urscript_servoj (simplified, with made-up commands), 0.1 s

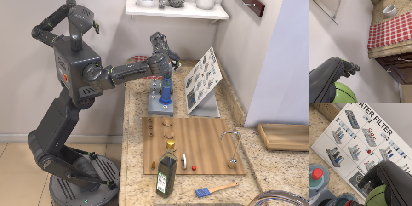R joints 119 41 -104 105 75 -86 87, 522 -188 202, 1 1 -100, 92 -40 1, 17, tips 15 25 124, 15 70 126, 6 43 74, -10 40 66, -21 39 59. L joints 112 107 -62 131 103 -97 26, 258 405 250, 0 -1 -100, -100 0 0, 96, tips 15 12 123, 21 -106 124, 4 -106 125, -13 -107 122, -28 -104 102. Torso joints 422. Base. Camera -466 -1403 1022, 48 67 -57, 83 -55 7
right: servoj([2.0848, 0.7147, -1.8219, 1.8362, 1.3158, -1.5009, 1.5125])
right: rq_move(211)
right: set_thumb([0.015, 0.025, 0.124])
right: set_index([0.015, 0.070, 0.126])
right: set_middle([0.006, 0.043, 0.074])
right: set_ring([-0.010, 0.040, 0.066])
right: set_little([-0.021, 0.039, 0.059])
left: servoj([1.9534, 1.8746, -1.0759, 2.2886, 1.7928, -1.6966, 0.4537])
left: rq_move(0)
left: set_thumb([0.015, 0.012, 0.123])
left: set_index([0.021, -0.106, 0.124])
left: set_middle([0.004, -0.106, 0.125])
left: set_ring([-0.013, -0.107, 0.122])
left: set_little([-0.028, -0.104, 0.102])
set_torso([0.422])
set_base([0.000, 0.000, 0.0000])

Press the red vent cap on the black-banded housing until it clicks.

right: servoj([2.0680, 0.7185, -1.8331, 1.8489, 1.2981, -1.4921, 1.5255])
right: rq_move(210)
right: set_thumb([0.015, 0.024, 0.124])
right: set_index([0.015, 0.069, 0.126])
right: set_middle([0.007, 0.044, 0.073])
right: set_little([-0.021, 0.040, 0.060])
left: servoj([1.9523, 1.8699, -1.0750, 2.2884, 1.7916, -1.6977, 0.4577])
set_base([0.000, 0.000, -0.0001])
